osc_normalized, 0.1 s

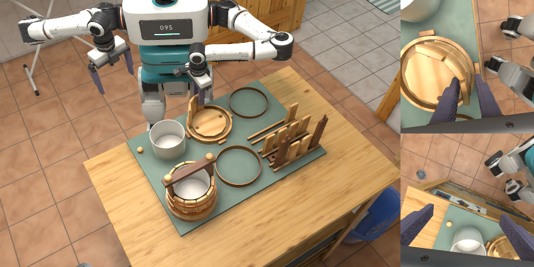R 340 -190 279, 0 0 -100, -69 73 0, 128. L 297 118 105, 0 0 -100, -87 -48 0, 30. Base. Camera 1320 127 1282, -58 -1 -81, 2 100 -2

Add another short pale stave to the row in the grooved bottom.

[0.000, 0.000, 0.000, 0.000, 0.000, 0.000, -1.00, 0.000, 0.000, 0.074, 0.000, 0.000, 0.000, 0.54, 0.000, 0.000, 0.000]
